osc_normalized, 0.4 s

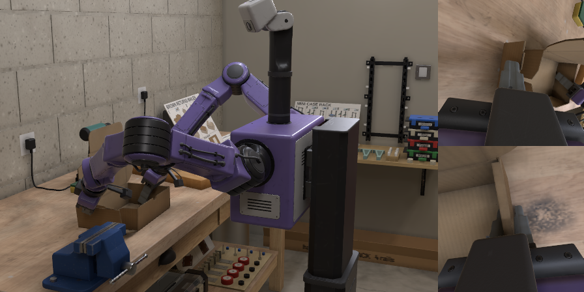R 557 -117 902, 48 1 -88, 7 -100 3, 14. L 536 221 976, 54 -46 -71, 7 -81 58, 0. Base. Camera -398 1443 1487, 39 -90 -22, -92 -40 0

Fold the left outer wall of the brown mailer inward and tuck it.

[0.000, 0.000, 0.000, 0.000, 0.000, 0.000, 0.82, 0.017, -0.218, -0.039, -0.028, -0.003, -0.008, 0.11, 0.000, 0.000, 0.000]
